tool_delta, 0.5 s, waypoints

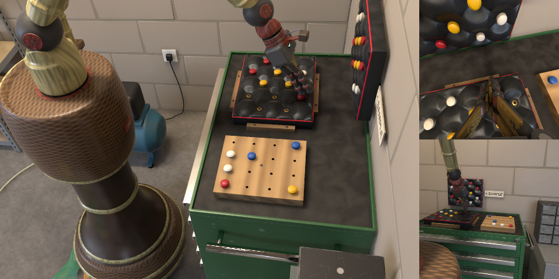R 192 848 947, 47 87 -18, -36 0 -93, 0. Camera 899, -8 74 67, 99 11 0

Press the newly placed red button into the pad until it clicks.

R489500519500499500501
